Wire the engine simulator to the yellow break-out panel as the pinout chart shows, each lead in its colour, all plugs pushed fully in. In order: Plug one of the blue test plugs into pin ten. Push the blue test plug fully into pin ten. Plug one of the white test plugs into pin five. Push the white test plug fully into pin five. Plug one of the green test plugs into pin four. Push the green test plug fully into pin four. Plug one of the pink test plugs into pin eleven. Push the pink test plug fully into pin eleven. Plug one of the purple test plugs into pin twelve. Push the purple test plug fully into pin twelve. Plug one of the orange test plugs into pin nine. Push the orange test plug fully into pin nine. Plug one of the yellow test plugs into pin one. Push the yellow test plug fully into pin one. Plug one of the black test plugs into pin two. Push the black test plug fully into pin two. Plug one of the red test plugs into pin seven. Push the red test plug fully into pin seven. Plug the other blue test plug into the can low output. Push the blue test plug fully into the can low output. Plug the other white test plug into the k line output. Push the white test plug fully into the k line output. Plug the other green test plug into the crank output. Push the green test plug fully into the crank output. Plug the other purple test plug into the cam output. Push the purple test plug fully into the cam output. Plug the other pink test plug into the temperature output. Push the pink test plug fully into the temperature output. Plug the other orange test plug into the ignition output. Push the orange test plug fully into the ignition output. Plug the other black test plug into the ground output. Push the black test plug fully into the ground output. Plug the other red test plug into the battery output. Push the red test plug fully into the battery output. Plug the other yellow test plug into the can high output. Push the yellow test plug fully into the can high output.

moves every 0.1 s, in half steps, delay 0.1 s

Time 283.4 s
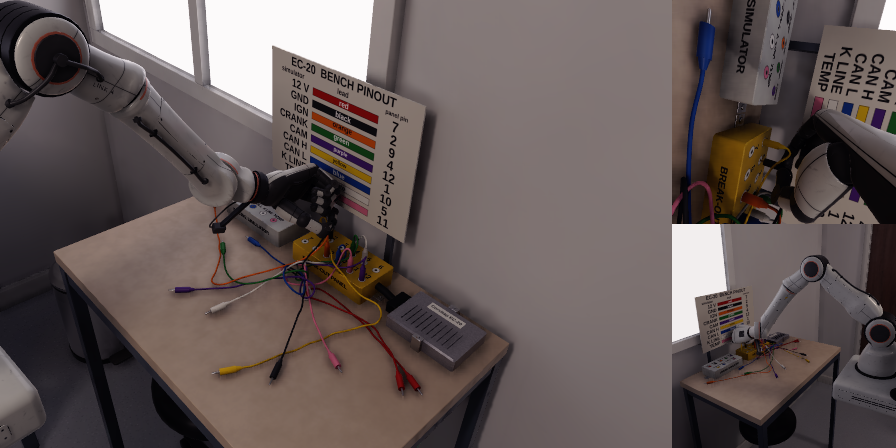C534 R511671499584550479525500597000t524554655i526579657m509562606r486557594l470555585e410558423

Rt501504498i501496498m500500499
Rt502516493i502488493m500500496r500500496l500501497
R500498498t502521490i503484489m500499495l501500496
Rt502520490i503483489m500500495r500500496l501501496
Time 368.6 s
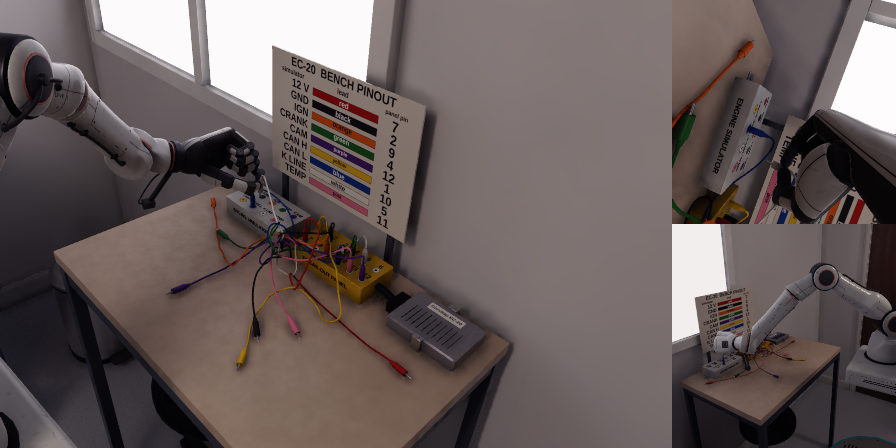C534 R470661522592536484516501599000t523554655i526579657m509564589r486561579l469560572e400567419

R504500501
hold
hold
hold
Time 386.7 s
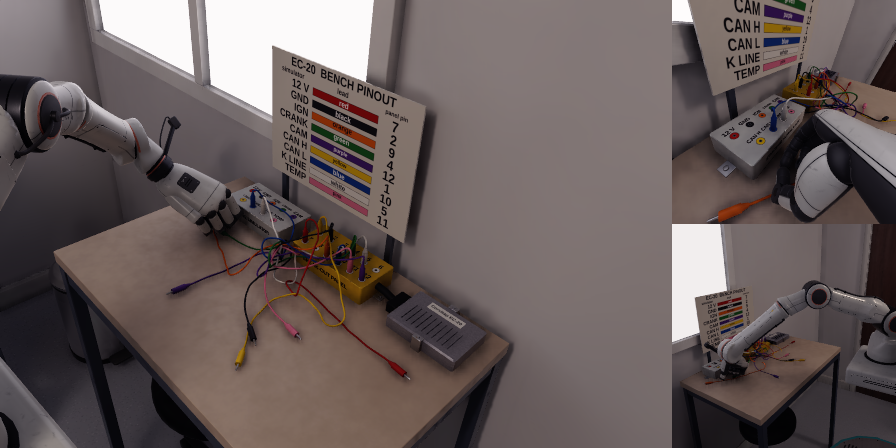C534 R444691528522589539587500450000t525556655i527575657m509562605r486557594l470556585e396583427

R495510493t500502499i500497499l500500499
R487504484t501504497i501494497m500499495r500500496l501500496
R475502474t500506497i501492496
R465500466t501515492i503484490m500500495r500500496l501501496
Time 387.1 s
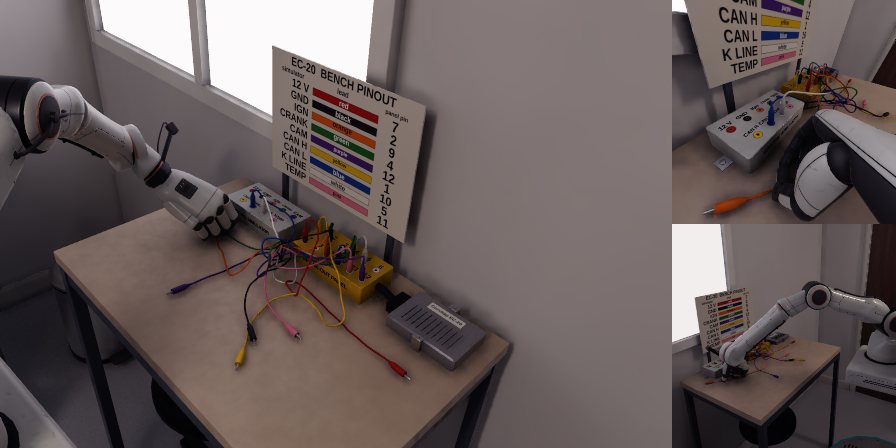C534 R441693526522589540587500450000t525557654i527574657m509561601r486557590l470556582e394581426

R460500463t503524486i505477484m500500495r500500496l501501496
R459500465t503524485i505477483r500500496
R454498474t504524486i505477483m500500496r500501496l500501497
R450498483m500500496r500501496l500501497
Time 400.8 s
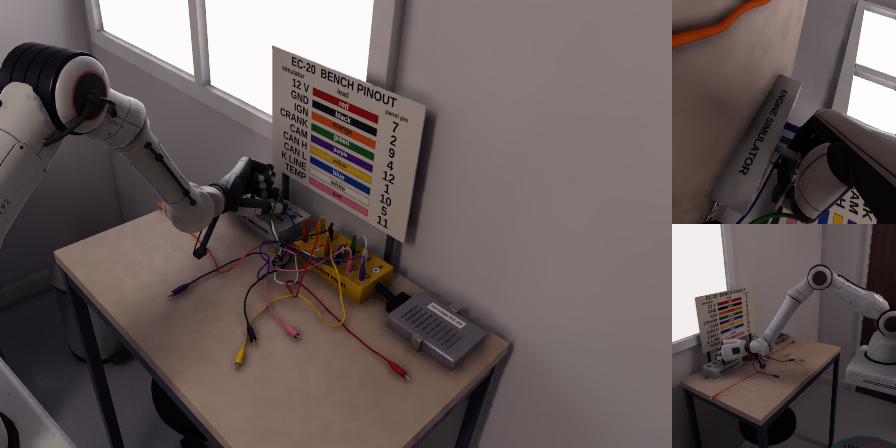C534 R481675528589533533465501594000t524554654i526580656m509561596r486558586l469557577e417567416

R506476501494500520500t500494501i499504500m500501508r500500503
R507470503493500526500t500498500m500500504r500500503
R504476501493500526500m500501501r500500503l500500501
Ri500499500r500500503
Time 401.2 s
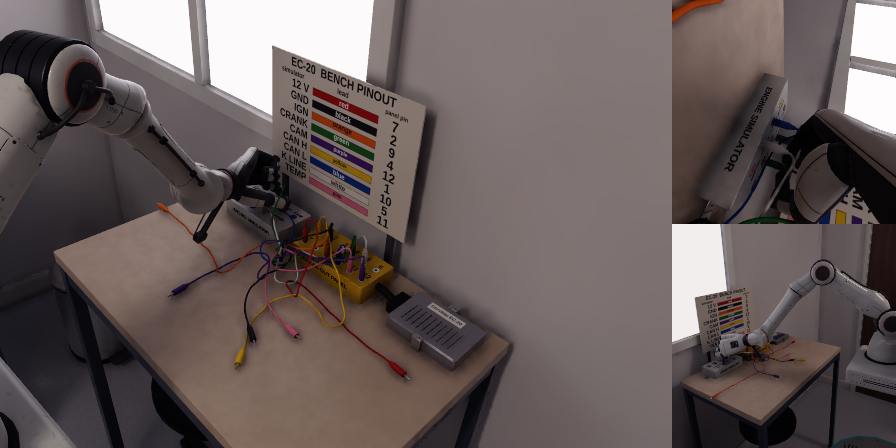C534 R482671529582549530465500594003t524549655i525585656m509562605r486558591l470556584e418562411

R502494498499500504500r500499502
Rr500499502
Rt500503500i500497500
Rt500505500i501495500
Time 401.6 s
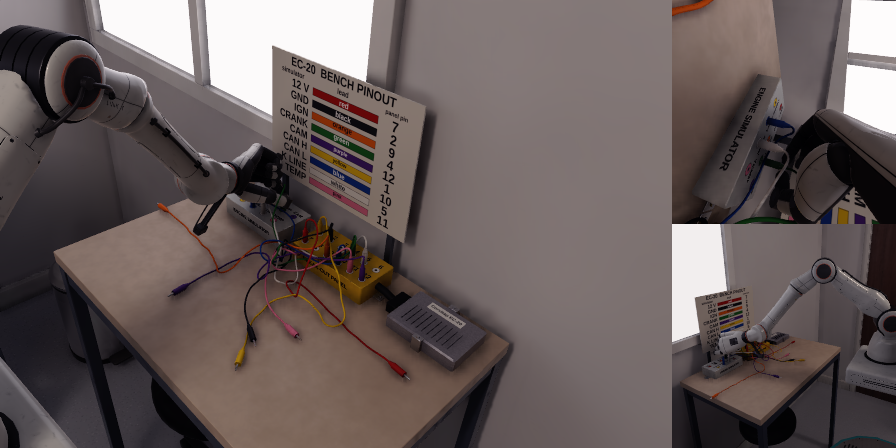C534 R482671529581550530465500594002t525550654i525584657m509562605r486557594l469555584e418561411

Ri501495500
Rt500504500i501495500
Rt500503500i500495500
Rt500499500i500499500
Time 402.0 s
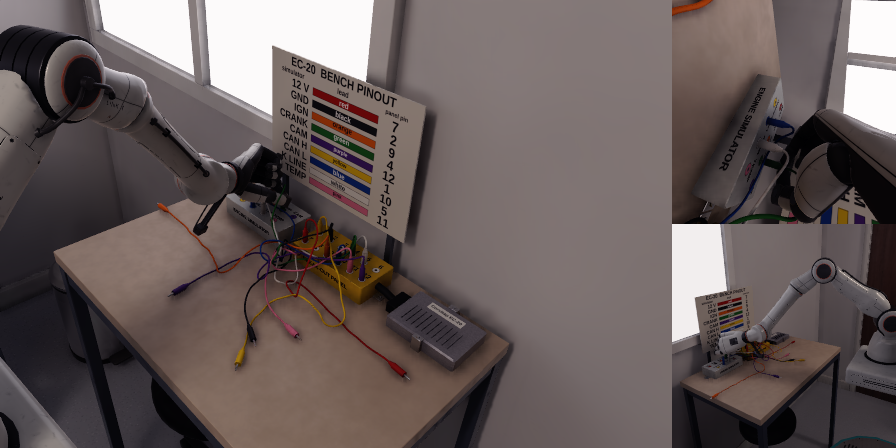C534 R482671529581550530465500594000t525554655i526579657m509562605r486557594l469556584e418561411

Rt501509495i502490494m500500498r500500498l501500498
Rt503519489i504481488m500499495r500500496l501501496
Rt504526485i505475484r500500496
Rm500500495r500500496l501501496
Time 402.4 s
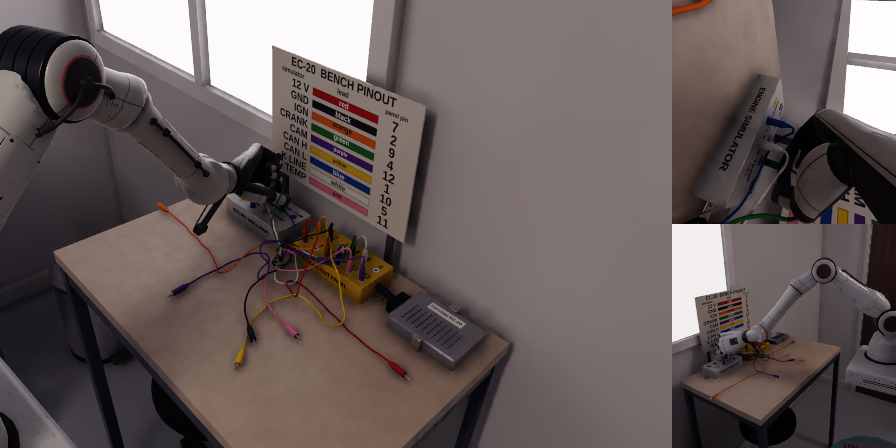C534 R482671529581550530465500594000t525555654i526576656m509561601r486557590l470556581e418561411

Ri505477485m500500495r500500496l501501497
Rm500500496r500500496l500501497
Rm500500496r500501496l500501497
Rm500500496r500501496l500501497
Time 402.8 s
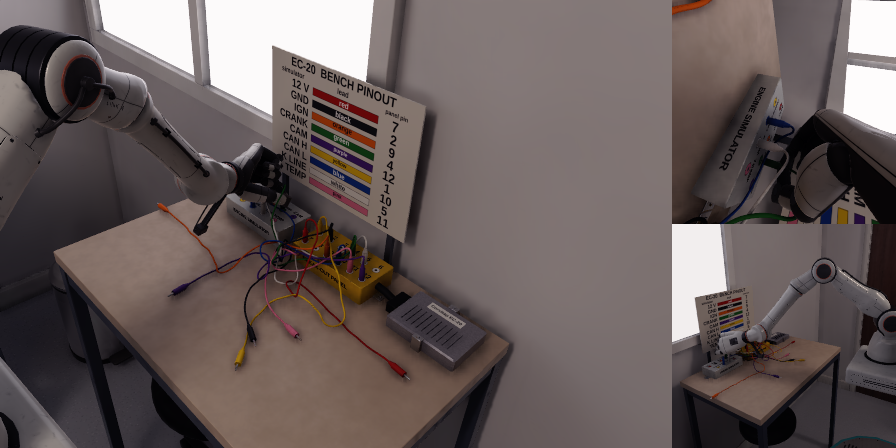C534 R482671529581550530465500594000t525555654i526576656m510562596r486557585l470558577e418561411

Rm500500496r500501496l500501497
R499500496m500501496r499501497l500501497
R497504496
R497512496m500502498r499502498
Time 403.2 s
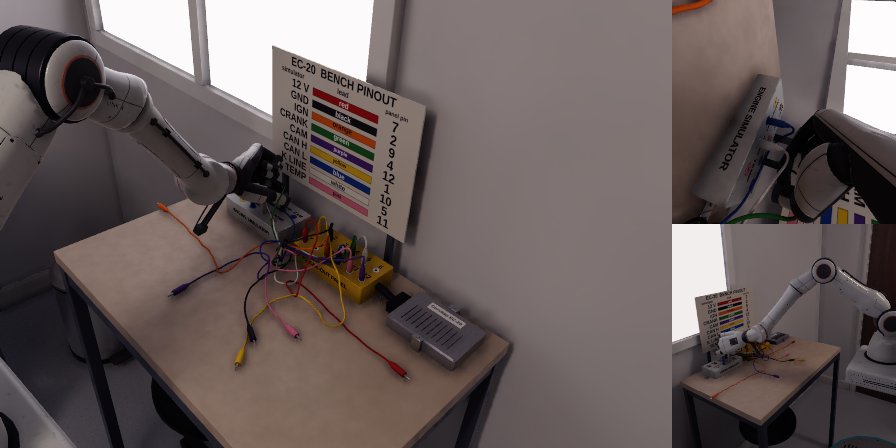C534 R482671529581550530465500594000t525555654i526576656m510562591r486558581l469559573e418561411

R497522496
R497530494
R496538491r500502499
R498546488498500502500
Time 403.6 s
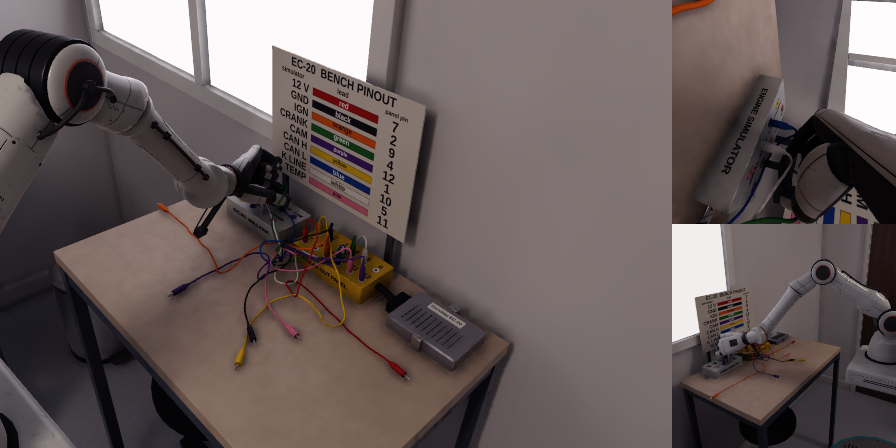C534 R482672530581549531465499594000t522556654i526576656m510564589r486560580l469559573e419563412

R497554486
R498556488
R498560488
R498562488
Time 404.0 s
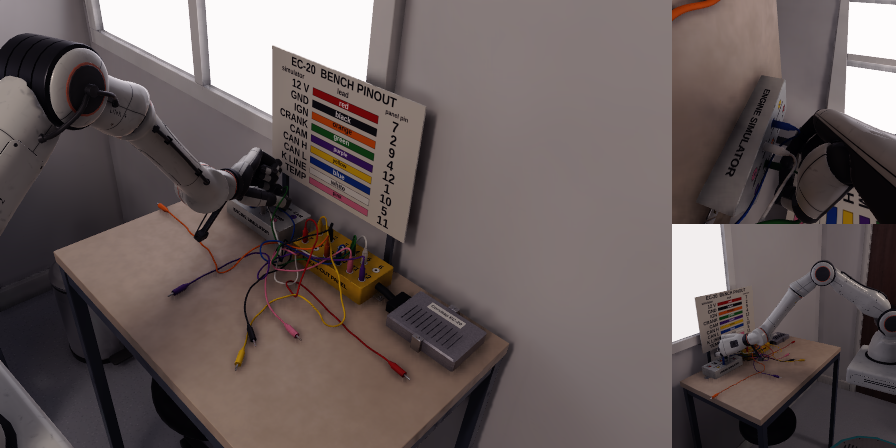C534 R482673529581549532464497593000t521555653i526576655m510564589r486561580l469559573e419564413

hold
hold
hold
R498550488
R498530488
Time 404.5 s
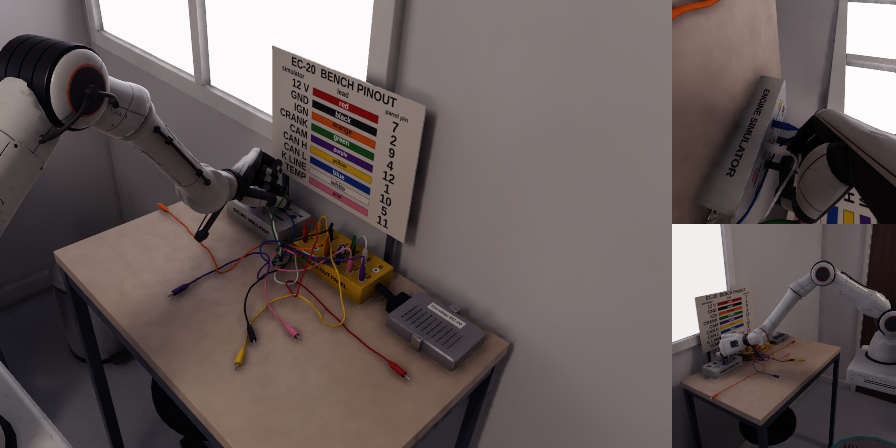C534 R482673529581549533464497593000t521555653i527576655m510564589r486561580l469559573e419564413

R498512490
R498496492
R499490494t506522488i504480487m500500501r500500501
R499488496t504511494i502491494m499501505r500498506l501498505
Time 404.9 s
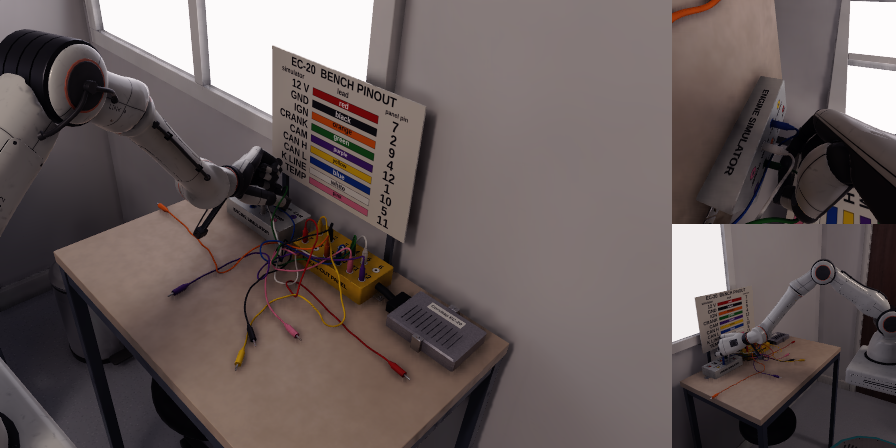C534 R482673529580551531465499594000t523556654i527576656m510564590r486561580l469559573e419562411

Rt502498499i500504499m499499509r500496512l501497510
R499490496t501493500i498509500m500496510r500498507l500499507
Rt500492501i498509501m500498509r500500503l500499502
Rt500494501i499505501m500500507r500500503l500500502
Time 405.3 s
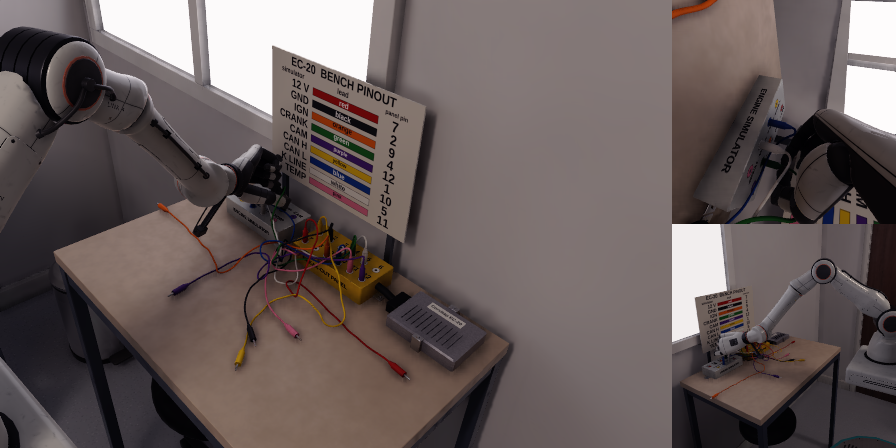C534 R482671529581550531465500594002t524550654i525585656m509561601r486558589l469557581e418561411

Rt500498500m500500503r500500503
Ri500499500m500500502r500500503l500500502
Rt500501500l501499502
R501500496r500499501
hold
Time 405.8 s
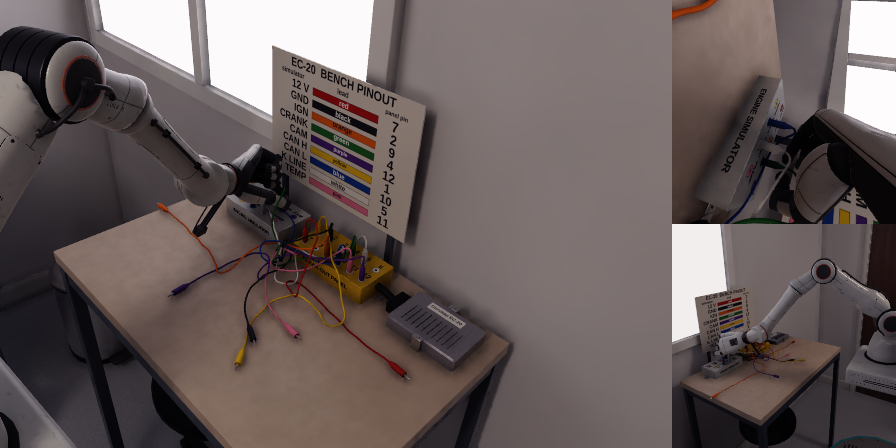C534 R482672529581550530465500594004t524548654i525586657m509561605r486558593l470556584e418561411

hold
hold
R493494495
R486488492
R473478487502498502500
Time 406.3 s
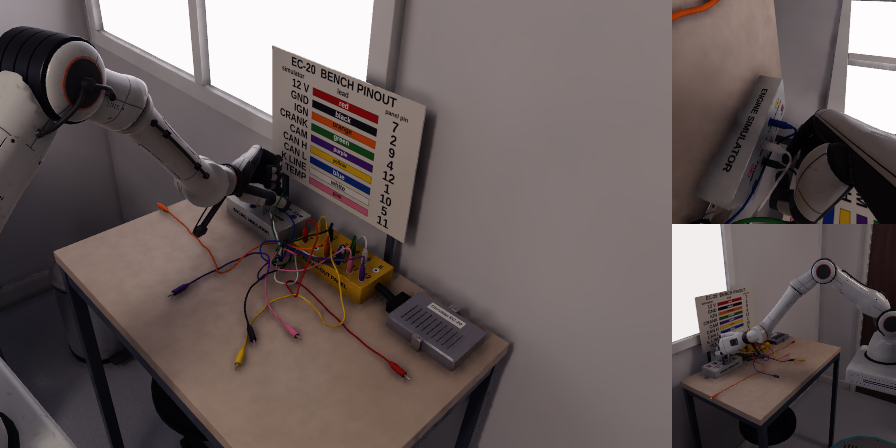C534 R481672528581550530465500594004t525548654i525586657m509561605r486557594l470555584e418561411

R463472479505494505500
R455468468509488513500
R450474455512482520500
R455484446512480528500
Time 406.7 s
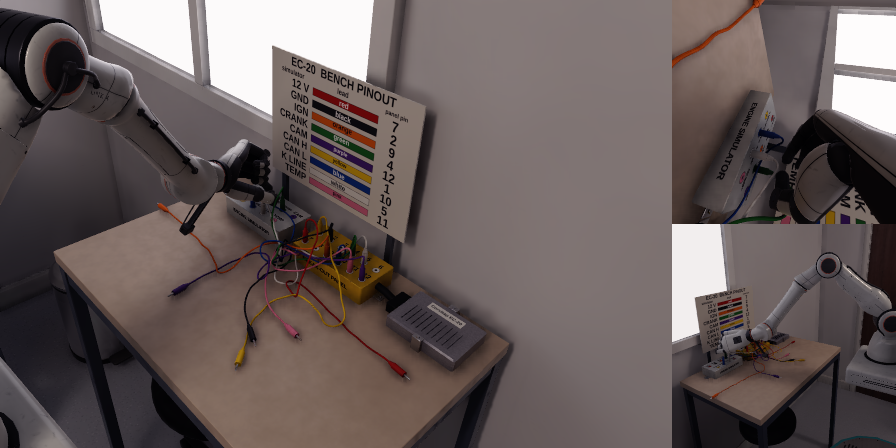C534 R472666524575554538459493591004t525548654i525586657m509561605r486557594l470555584e416552403

R460494442511478535500
R466502439510478539500
R467510433504476544500
R468512431499476549500
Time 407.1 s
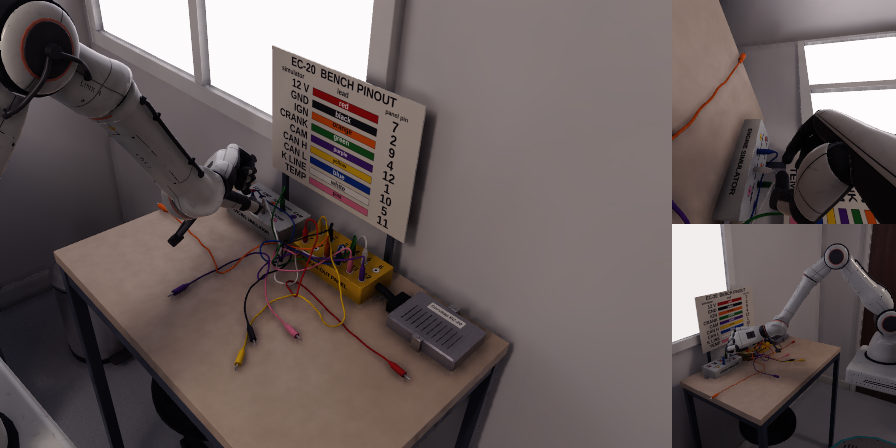C534 R462665512553566553449474582004t525548654i525586657m509561605r486557594l470555584e421546394

R468512431493476550500
R471512432487474549500
R471512436479474549500
R472514438472472544500
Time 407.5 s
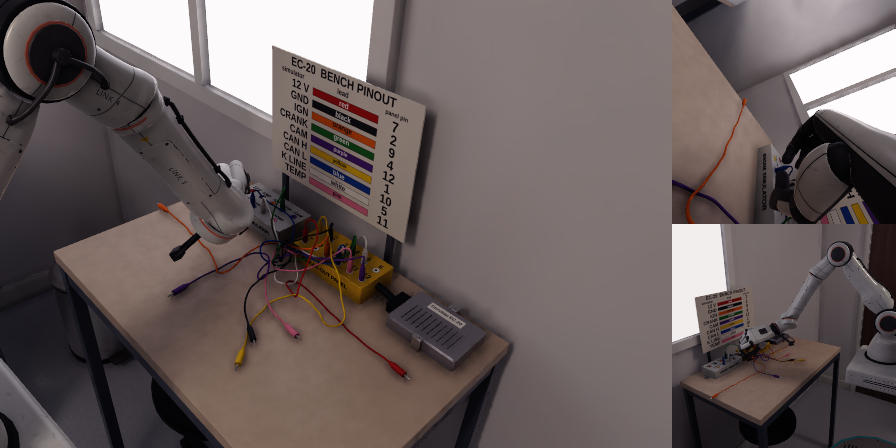C534 R453669498516582555446461574004t525548654i525586657m509561605r486557594l470555584e428546389

R471512443466472537500
R471512444461472530500
R472512448456470523500
R471514453452472515500
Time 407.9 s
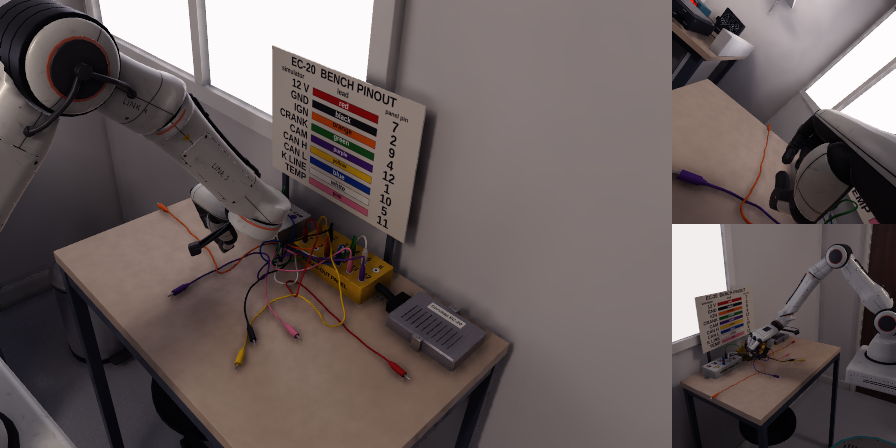C534 R445672485485593532440466572004t525548654i525586657m509561605r486557594l470555584e433549390

R469516455451474509500
R470518459450474504500
R474522462455478499500
R480520469465484497500
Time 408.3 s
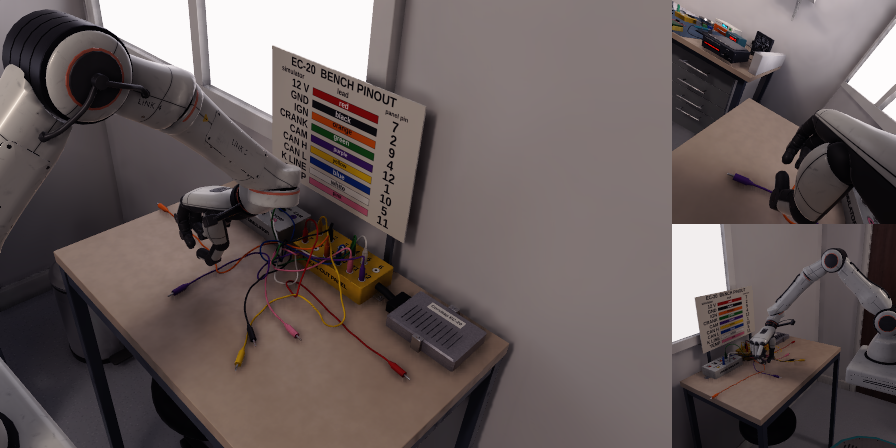C534 R438677474478597494427488568004t524548654i525586657m509561605r486557594l470555584e432554396

R484514479475490499500
R489510488484494499500
R495504493
hold
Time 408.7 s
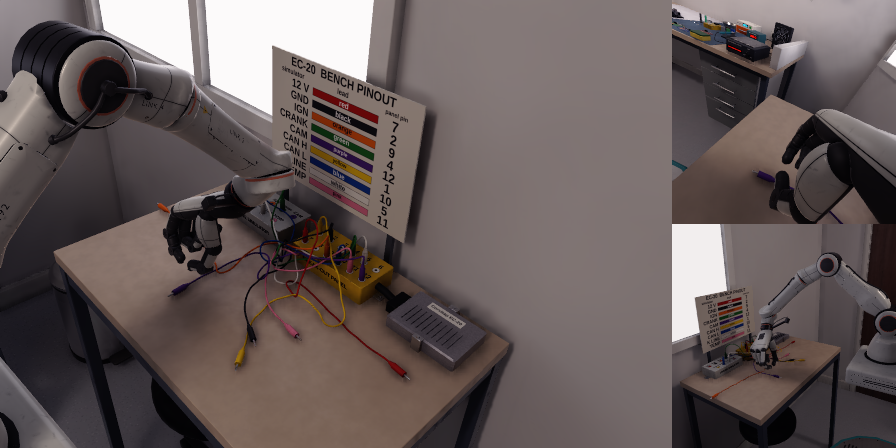C534 R435680469480595476423500564004t524548654i525586657m509561605r486557594l470555584e431557400

hold
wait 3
R498498498
hold
hold
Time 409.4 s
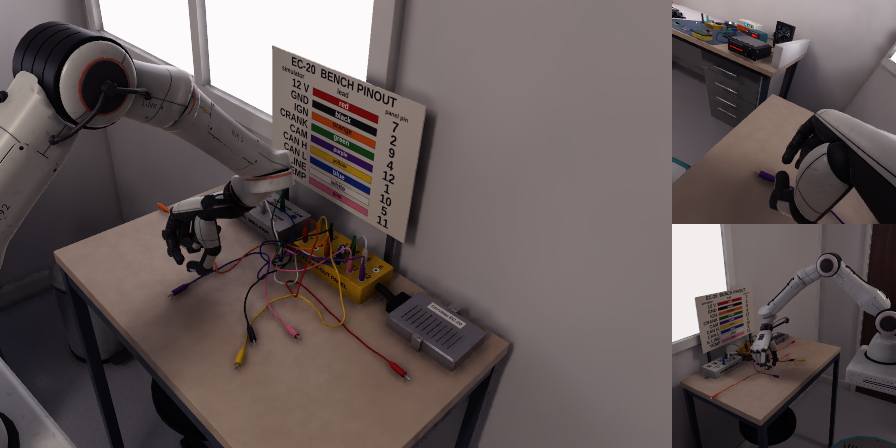C534 R435680469480595476423500564004t524548654i525586657m509561605r486557594l470555584e431557400

hold
R499508496
R497520493500498500500
R491534487
R489542488
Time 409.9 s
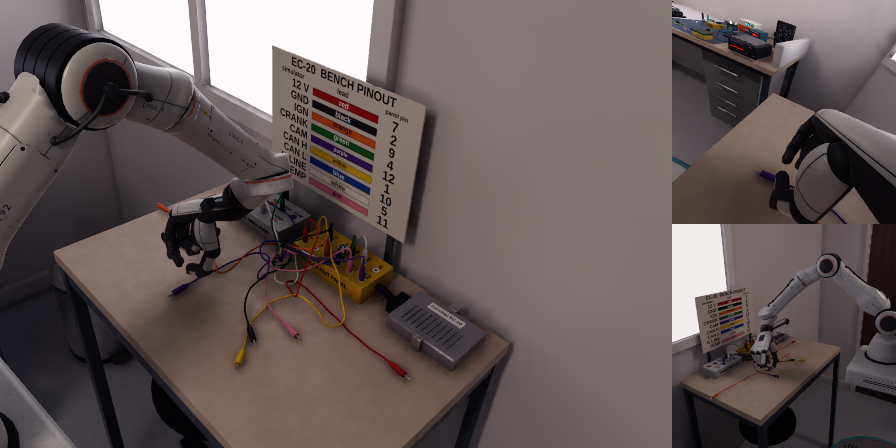C534 R435683468480595476422500563004t524548654i525586657m509561605r486557594l470555584e432558401

R491540487
R494532489
R497518493
R497512494
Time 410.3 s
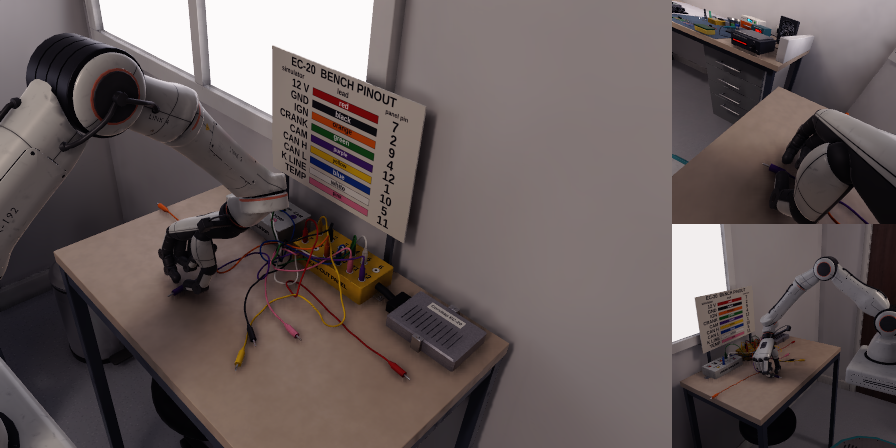C534 R433691466480595476422500563004t524548654i525586657m509561605r486557594l470555584e433561403

R497508496
R497508496
R500504498
R500504498500498500500t500504500i501495500
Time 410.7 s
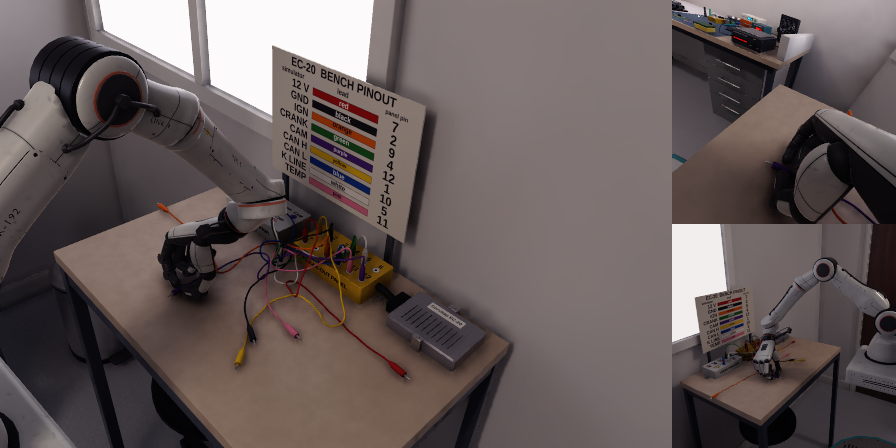C534 R433693466480595476422500563003t525549654i525585656m509561605r486557594l470555584e433561403

hold
hold
Rt499498501i500496501
Rt499502499i500496499m500501499
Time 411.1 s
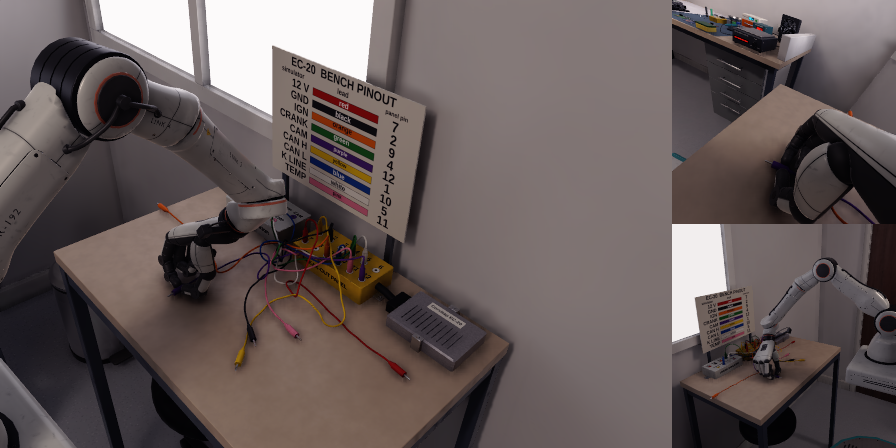C534 R433693466481595476422500562000t525551654i526581656m509561605r486557594l470555584e433562403

Rt501512494i502488493m500500496r500501497l500501497
Rt502522489i504481488m500500495r500500496l501500496
R499502496t503523488i504480487m500500495r500500496l501501496
Rt503523489i504480489m500500495r500500496l501501496
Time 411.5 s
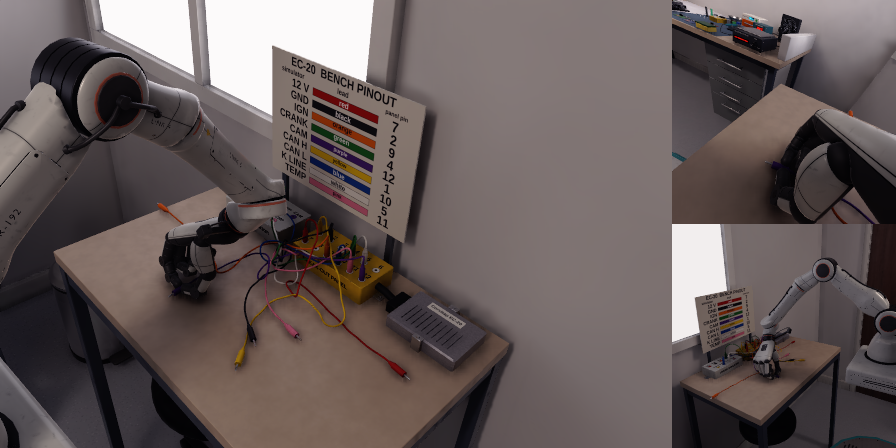C534 R433693466481595476422500562000t525553653i526578655m509562601r486557590l470556581e433562403

Ri504479488m500500496r500500496
Rt503523488i504479487m500500496r500501496l500501497
Rm500500496r500501496l500501497
Rm500500496r500501496l500501497
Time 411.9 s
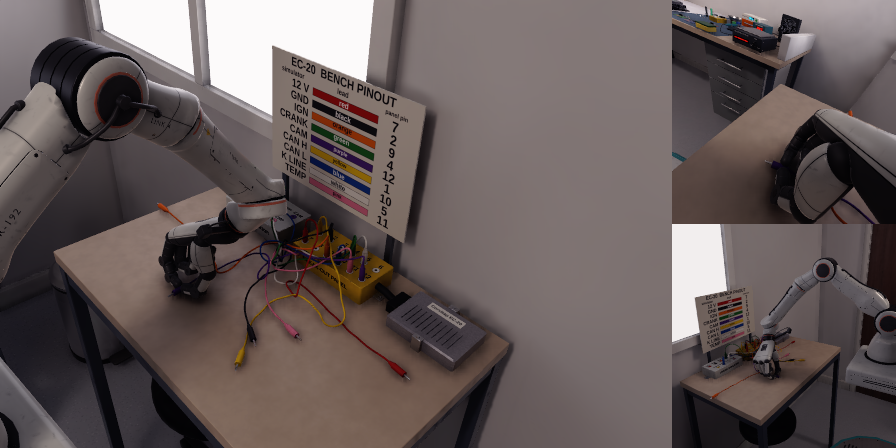C534 R433693466481595476422500562000t525553653i527578655m509562595r486558585l470557577e433562403

Rm500501496r499501496l500501497
hold
Rm500502498r499502498l500501498
hold
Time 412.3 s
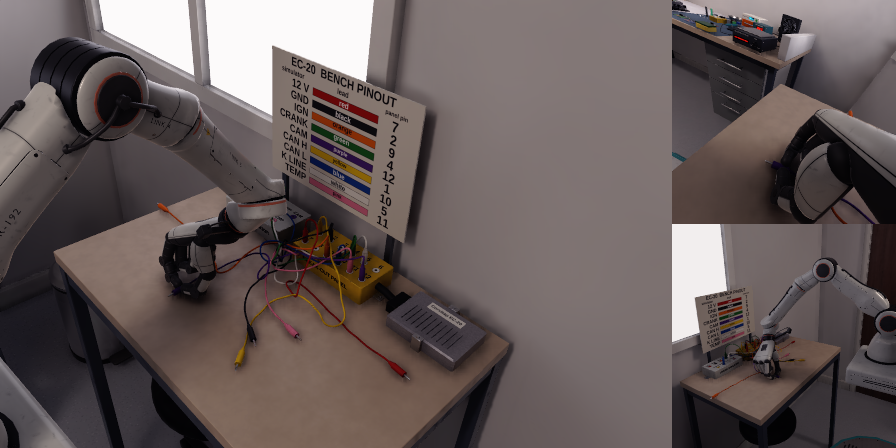C534 R433693466481595476422500562000t525553653i526578655m509564590r486559580l469559573e433562403

R499498496
R501492496m500500499r500502499
R506484489500502500500t503522488i504480488
R512476477502506502500t502518491i503483491m500501498r500502498l500501499
R519474462503514506500t501514493i502487493m500501497r500501497l500501498
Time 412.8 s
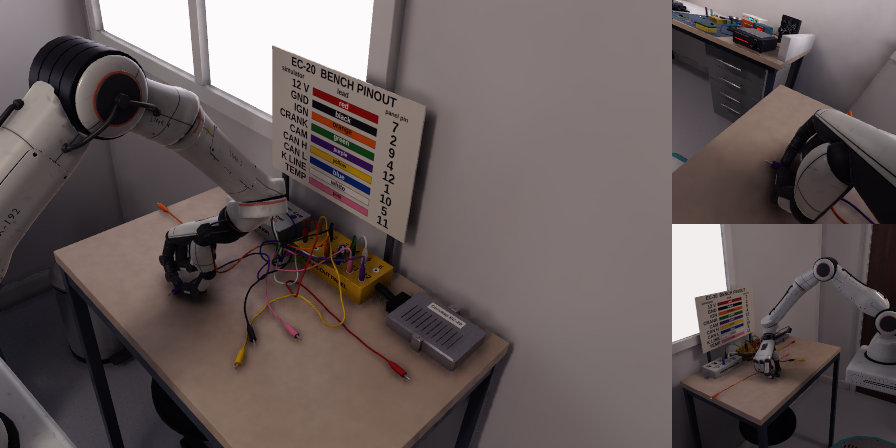C534 R434691465480595476422500563000t525554654i527578656m509564589r486561580l469559572e433559401

R530472445505520507500t501510495i500491495m500501498
R538474434507524507500t501511494i500490494m500499500r499500500
R543476429510528508500m500499502l501499501
R548478432514534508500
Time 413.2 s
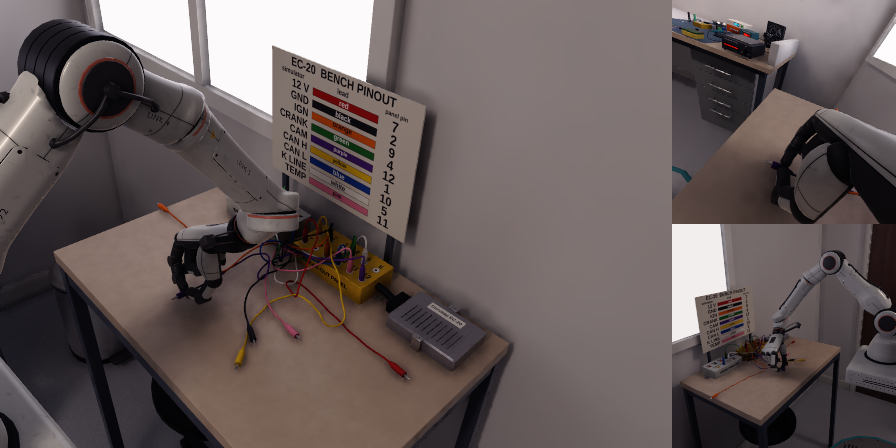C534 R439686455474595483432494573000t525553654i526578656m509565587r486562577l468560570e436553392

R551478437520538506500t502513494i502488494
R549478448525542503500t502515492i503486492
R547478460530542498500t503518490i504484490
R544476477531540492500t503520489i504481489
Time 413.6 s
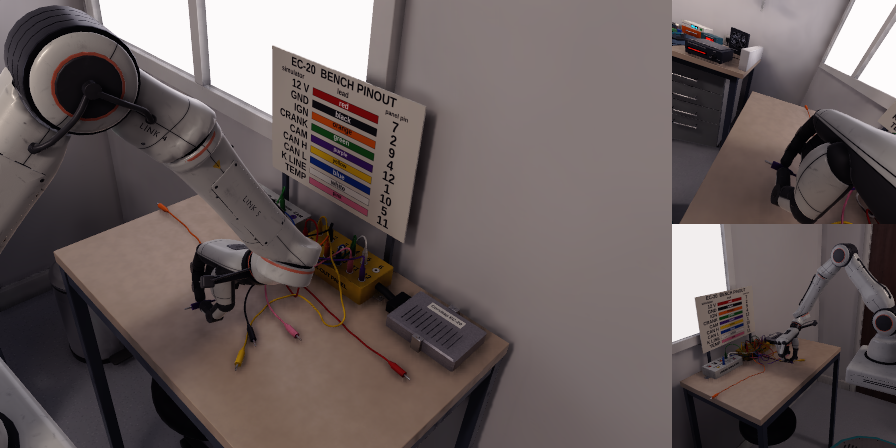C534 R451681442468594511459476588000t525553654i526578656m509564588r485561579l469560571e441545374

R538476495531538484500t503522487i504479487
R529474513530536476500t504523486i505478486
R522472528528532468500t504525486i505477486
R518470539527528462500
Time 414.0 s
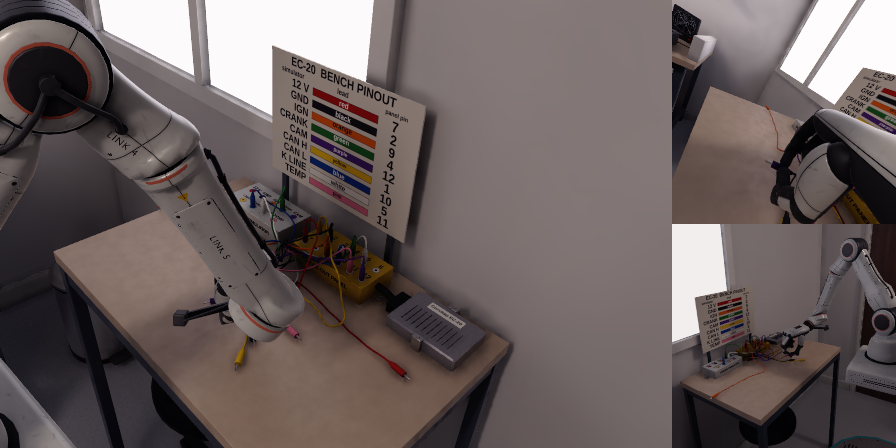C534 R460676443484592537479460589000t525554654i527578656m509564588r485561579l469560571e438541368

R517470544524524457500
R517472546519522451500
R515472546515522450500
R516472550510520447500
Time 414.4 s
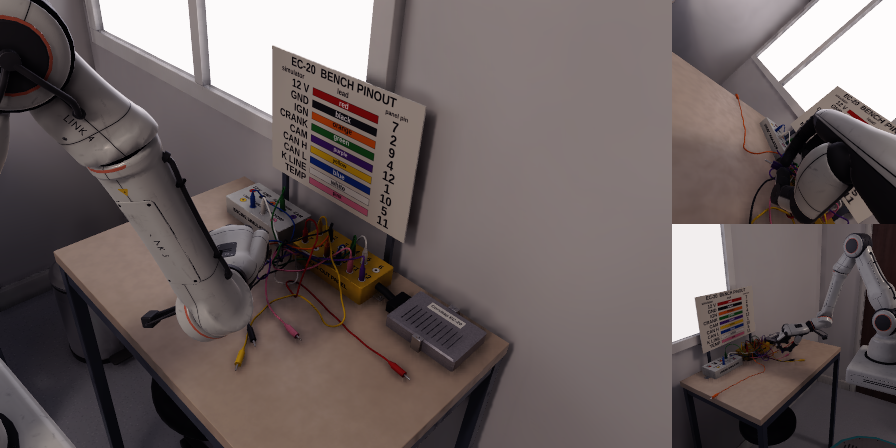C534 R466670453520583552482451585000t525554654i526578656m509564588r485561579l469560571e431537369

R518472553506520446500
R522470559500522447500
R521470565494522448500
R523472575488524449500
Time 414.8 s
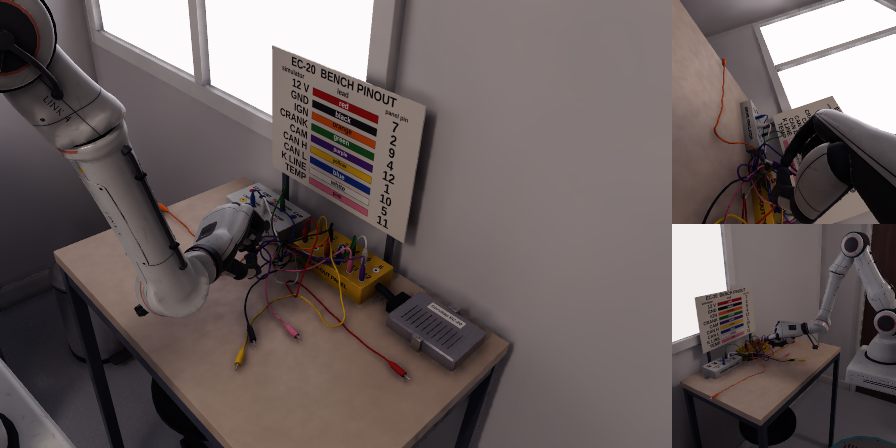C534 R473663464558566549478455587000t525554654i526578656m509564588r485561579l469560571e423536376

R527480586483526452500
R530486600478530457500
R532490612475532464500
R528494615474534472500
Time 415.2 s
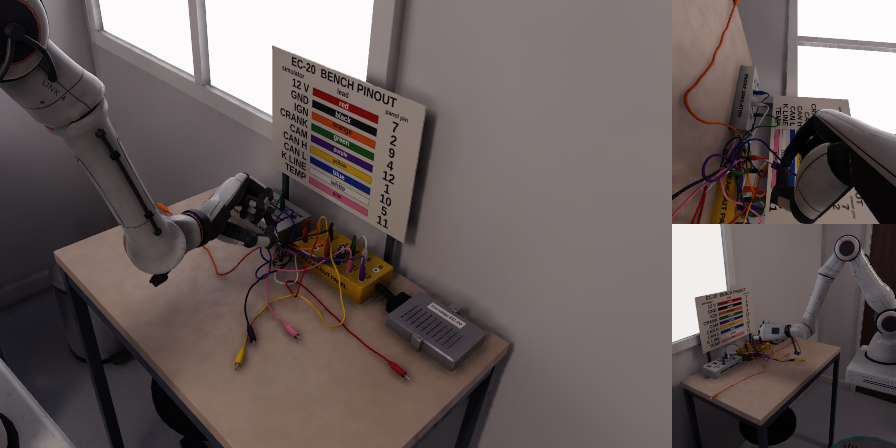C534 R483658483587544523486477596000t525554654i526578656m509564588r485561579l469560571e414543394

R526496611478532482500
R520496604483530487500
R517498597488528492500
R512504591491524498500
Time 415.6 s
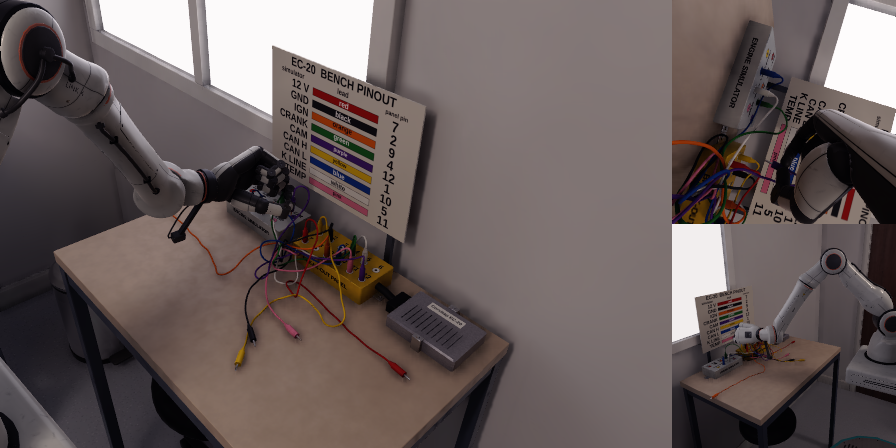C534 R489657501594534496507493599000t525554654i526578656m509564588r485561579l469560571e411553407

R503510581494518499500
R494514566496512501500
R491512547498506502500
R491508528
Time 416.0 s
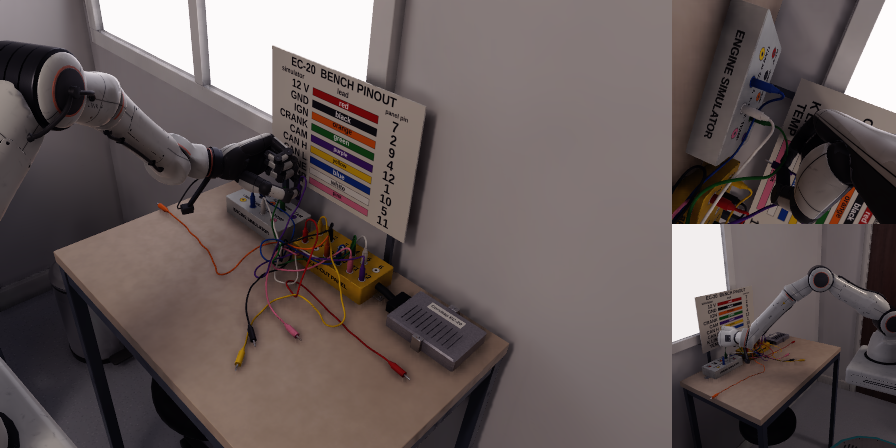C534 R490661518591533476525501597000t525554654i526578656m509564588r485561579l469560571e409572421

R493502516502498500500
Rt503521488i504480488
Rt502517491i504483490m500501498r500501498l500501499
Rt501513494i503487493
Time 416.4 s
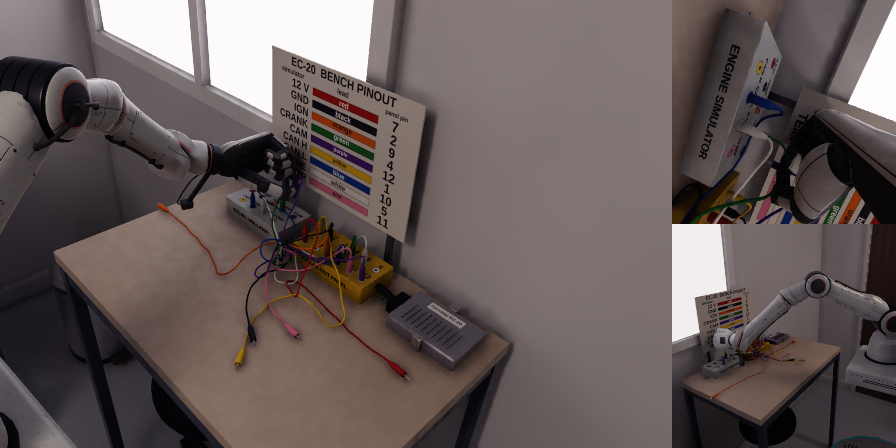C534 R489662521591533476525501597000t525554654i526578656m509564588r485561579l469560571e408574422

Rt501512495i503488494m500500499r500501499
Ri502488494m500499501r500500501l501499501
hold
R502496498
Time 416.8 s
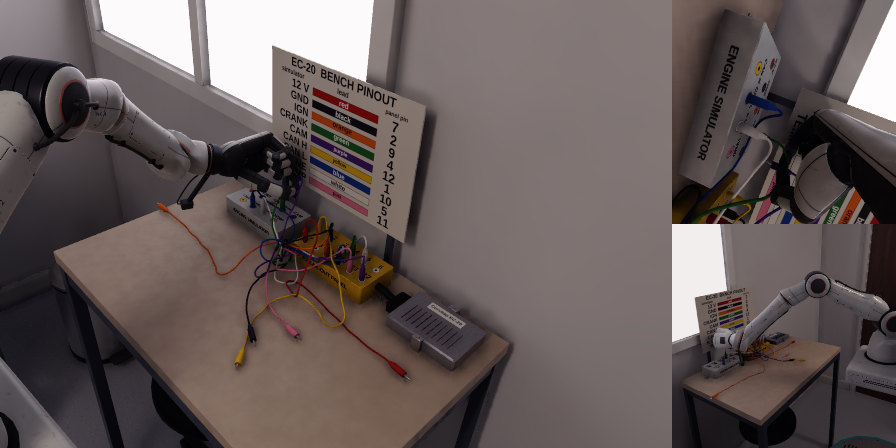C534 R489662521591533477525500597000t525554655i527578657m509564587r485562578l468560571e408574422

hold
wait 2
R497504496
R495512497500500498500
R493524495
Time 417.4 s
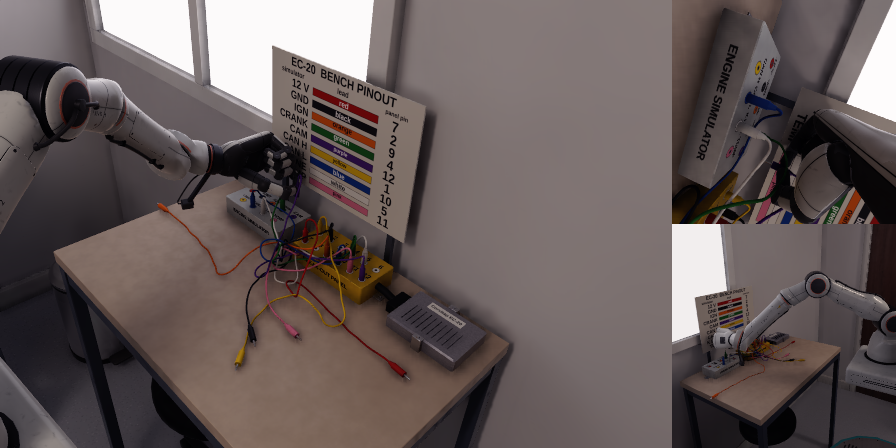C534 R489662521591533477525500597000t525553655i526578657m509564588r486562579l468560571e408575422

R493530495499500496500
R495530495
R497526496
R500518498
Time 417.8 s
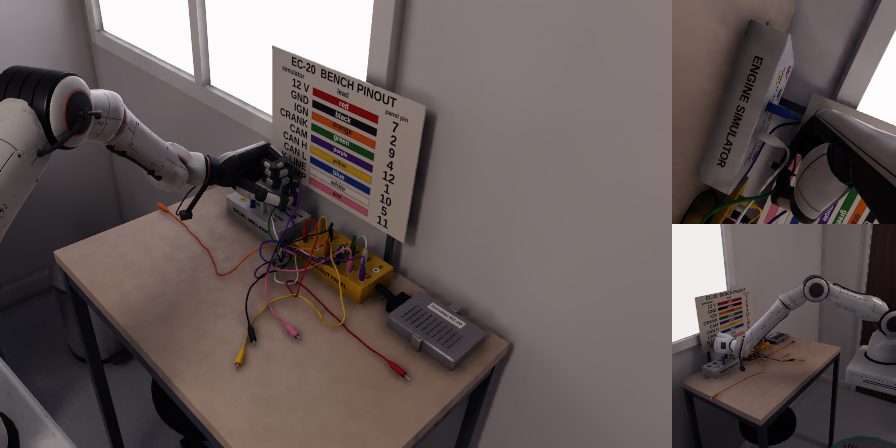C534 R488669521592531476525500597000t525553655i526578657m509564588r486562579l468560571e408579424

R500512498
R500506498
R499506496
R499508496t502515492i503485491m500500501l501500501
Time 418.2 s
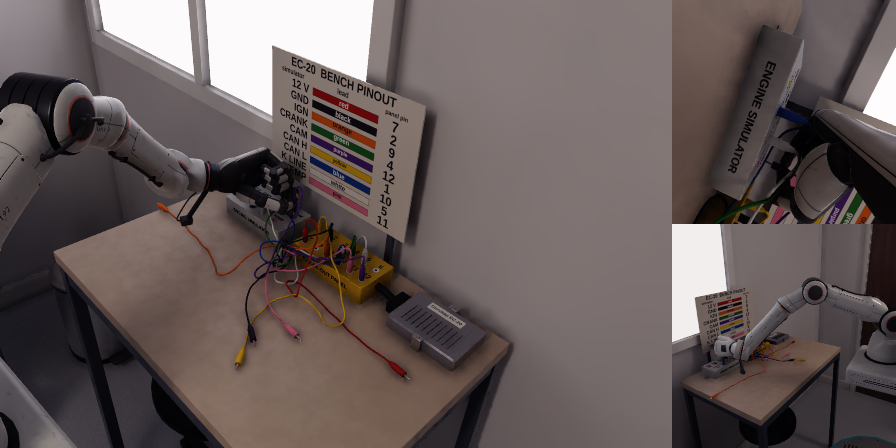C534 R488671521592531476525500597000t525553655i526578657m509564588r486562579l468560571e408580425

R500510498t502518491i504483490r500500501
R502508498t502520489i504480488
R502508498t503523487i505478486
R500508498t503525485i505476484
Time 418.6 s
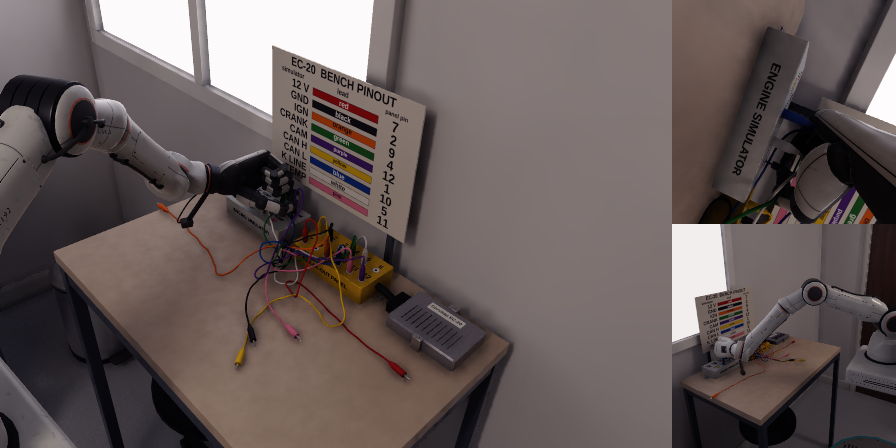C534 R488673521592531477525500597000t525554655i526578657m509564588r486562580l469560572e408581425

R498510498t504526485i506475483
R496508499
R495508497
R497510494
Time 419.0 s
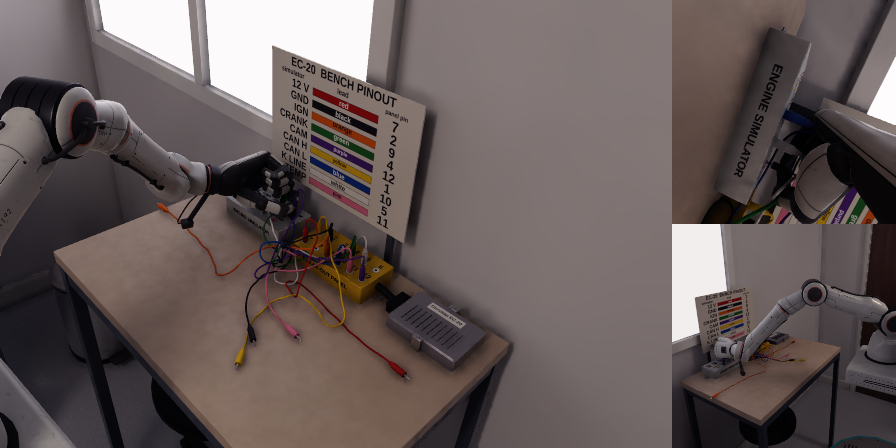C534 R488673521592532476525500597000t524554655i526578657m509564589r486562580l469560572e408582425

R498510492
hold
R499508496
hold
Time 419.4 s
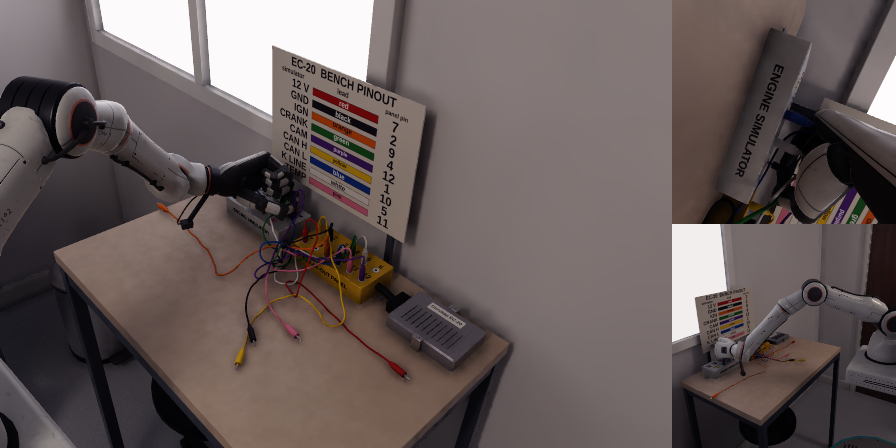C534 R488674521592532477525500597000t524554655i526578657m509564589r486562580l469560572e408582425

R497508496
hold
hold
hold
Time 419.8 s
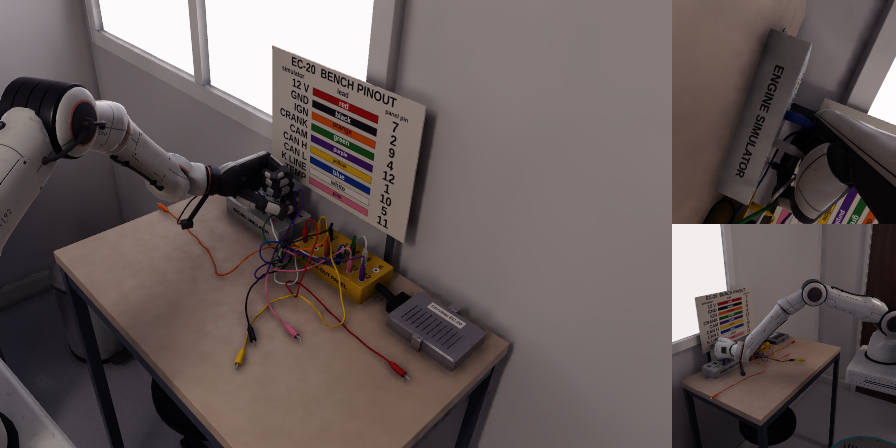C534 R488674521592532477525500597000t524554655i526578657m509564589r486562580l469560572e408582425

hold
R501506494
R505506493500500500500
R503506495
R500508498
